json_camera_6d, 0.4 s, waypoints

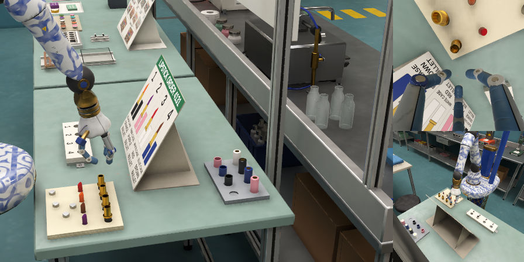R -266 74 1706, 16 83 53, -72 -27 64, 33, tips 0 -24 146, 21 12 147, -21 12 147. Base. Camera 883, 0 -90 -43
{"arm": {"position": [-0.266, 0.074, 1.706], "rotation": [-0.677, 0.483, -0.555, -0.719, -0.275, 0.638], "gripper": 0.033, "thumb": [0.000, -0.024, 0.146], "index": [0.021, 0.012, 0.147], "middle": [-0.021, 0.012, 0.147]}, "base": [0.000, 0.000, 0.000]}

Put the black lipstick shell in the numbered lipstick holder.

{"arm": {"position": [-0.162, 0.121, 1.608], "rotation": [-0.675, 0.502, -0.541, -0.720, -0.284, 0.633], "gripper": 0.032, "thumb": [0.000, -0.024, 0.146], "index": [0.021, 0.013, 0.147], "middle": [-0.022, 0.013, 0.147]}, "base": [0.000, 0.000, 0.000]}
